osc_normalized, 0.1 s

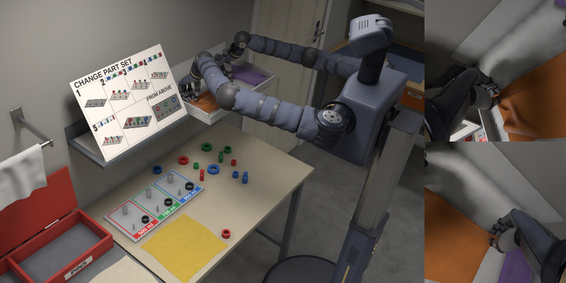R 688 -95 400, -21 1 -98, 98 -3 -21, 7, tips 15 34 124, 21 56 126, 4 56 126, -13 58 122, -28 61 109. L 702 120 399, -18 1 -98, -98 8 18, 6, tips 15 -36 125, 21 -55 126, 4 -57 125, -13 -57 122, -28 -61 109. Base. Camera -308 1377 1431, 46 -64 -62, -79 -61 4

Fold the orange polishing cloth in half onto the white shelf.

[-0.005, -0.001, 0.000, 0.000, 0.000, 0.000, 1.00, 0.000, 0.007, 0.000, 0.000, -0.014, -0.003, 0.000, -0.011, -0.003, 0.000, -0.009, 0.000, 0.000, -0.008, 0.000, -0.004, -0.001, 0.000, 0.000, 0.000, 0.000, 1.00, -0.001, -0.009, 0.000, 0.000, 0.015, -0.005, 0.000, 0.009, 0.000, 0.000, 0.011, 0.000, 0.000, 0.008, 0.000, 0.000, 0.000, 0.000]
